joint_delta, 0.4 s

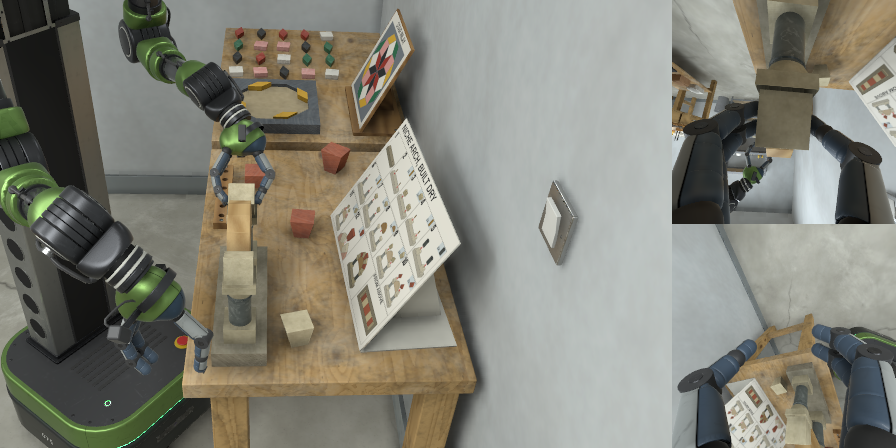R joints 18 26 89 31 -72 139, 692 -351 1017, 22 3 -97, -90 -39 -22, 61, tips 0 -39 145, 12 38 146, -12 38 146. L joints -21 -22 125 -23 -46 -93, 462 50 963, 48 -58 -66, 77 63 0, 45, tips 0 31 145, 12 -31 147, -12 -31 147. Torso joints 693. Base. Camera 1202 -766 1772, -42 66 -62, 81 58 7

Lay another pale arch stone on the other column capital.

R500501499500500500501t500500500i500500500m500500500 L497504492495503506502t500502500i500498500m500498500 B500500500
